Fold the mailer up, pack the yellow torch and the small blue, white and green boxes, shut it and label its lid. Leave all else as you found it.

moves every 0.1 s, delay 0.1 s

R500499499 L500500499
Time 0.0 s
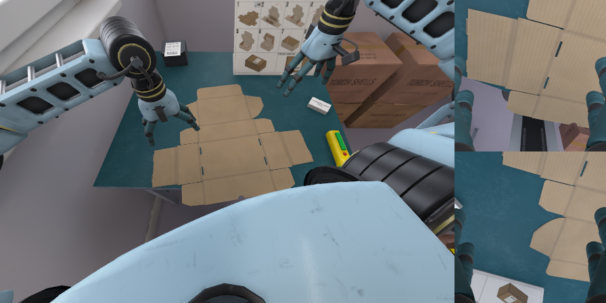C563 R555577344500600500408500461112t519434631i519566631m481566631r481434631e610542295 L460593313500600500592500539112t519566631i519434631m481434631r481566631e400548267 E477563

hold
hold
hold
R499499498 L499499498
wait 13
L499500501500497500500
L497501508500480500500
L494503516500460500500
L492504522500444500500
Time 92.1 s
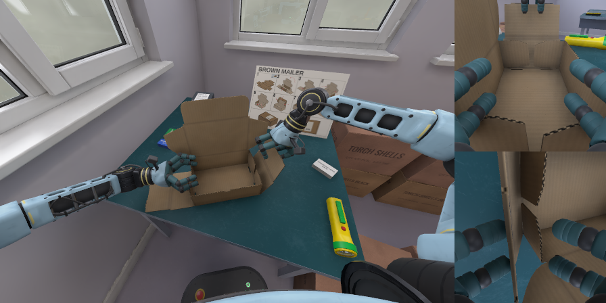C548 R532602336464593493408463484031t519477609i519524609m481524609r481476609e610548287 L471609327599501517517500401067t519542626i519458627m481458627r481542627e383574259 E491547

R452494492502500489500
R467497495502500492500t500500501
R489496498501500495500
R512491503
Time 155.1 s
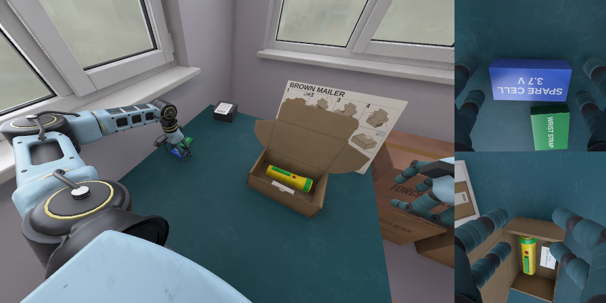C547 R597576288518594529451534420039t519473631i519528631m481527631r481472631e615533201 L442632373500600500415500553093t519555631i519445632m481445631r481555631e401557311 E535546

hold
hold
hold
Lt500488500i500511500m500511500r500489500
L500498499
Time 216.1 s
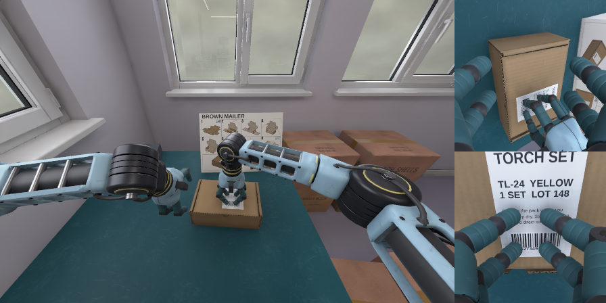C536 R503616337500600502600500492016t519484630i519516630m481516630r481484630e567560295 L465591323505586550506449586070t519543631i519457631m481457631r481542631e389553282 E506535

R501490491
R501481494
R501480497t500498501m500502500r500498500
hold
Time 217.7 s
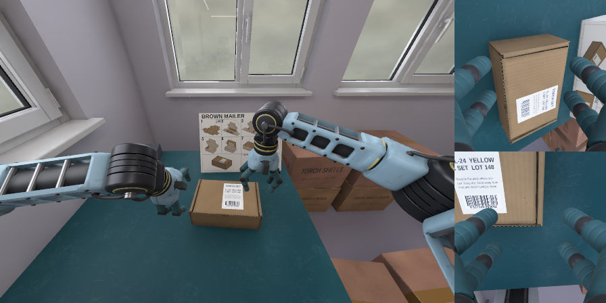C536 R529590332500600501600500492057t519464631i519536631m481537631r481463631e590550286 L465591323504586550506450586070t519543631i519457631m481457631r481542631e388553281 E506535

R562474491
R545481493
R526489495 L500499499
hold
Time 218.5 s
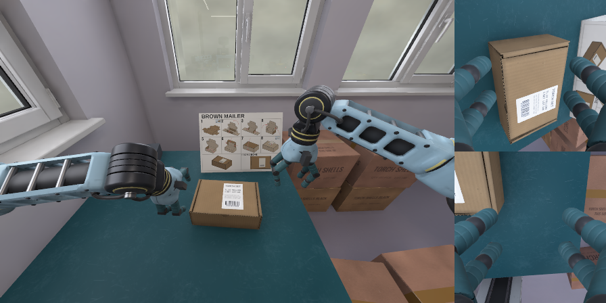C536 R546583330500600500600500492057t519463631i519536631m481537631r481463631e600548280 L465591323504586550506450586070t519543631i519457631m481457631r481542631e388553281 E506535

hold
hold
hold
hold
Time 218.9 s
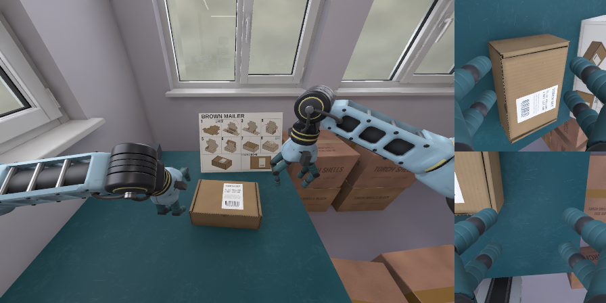C536 R546583330500600500600500492057t519463631i519536631m481537631r481463631e600548280 L465591323504586550506450586070t519543631i519457631m481457631r481542631e388553281 E506535

hold
hold
hold
hold
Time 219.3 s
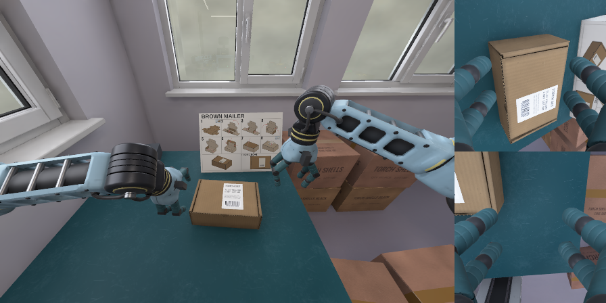C536 R546583330500600500600500492057t519463631i519536631m481537631r481463631e600548280 L465591323504586550506450586070t519543631i519457631m481457631r481542631e388553281 E506535

done
